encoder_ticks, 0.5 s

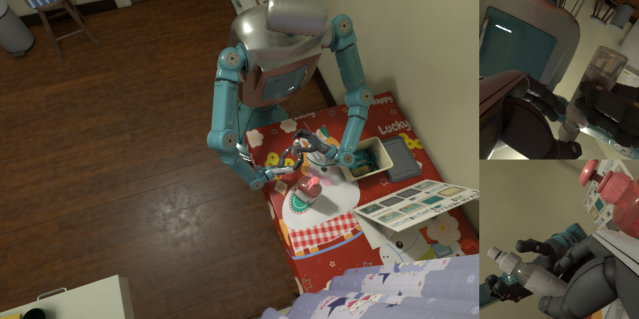R joints 80 30 -128 67 -138 -80 -57, 444 -72 843, -62 73 29, 78 62 10, 25, tips 15 25 124, 21 65 126, 3 66 125. L joints 69 10 -78 51 -16 98 -29, 434 -68 904, -13 -93 35, 99 -13 4, 41, tips 15 -19 124, 21 -75 125, 4 -76 125. Torso joints 210. Base. Camera 834 -537 2061, -34 17 -93, 39 92 3
2954,2393,595,2806,483,1136,1395,25,15,25,124,21,65,126,3,66,125,2834,2158,1157,2633,1863,3164,1716,41,15,-19,124,21,-75,125,4,-76,125,210,0,0,2048

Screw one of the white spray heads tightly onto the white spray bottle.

2940,2439,616,2885,522,1197,1330,10,18,45,119,20,50,121,4,61,124,2820,2243,1162,2790,1851,3012,1740,40,15,-19,124,21,-75,125,4,-75,125,210,0,0,2048
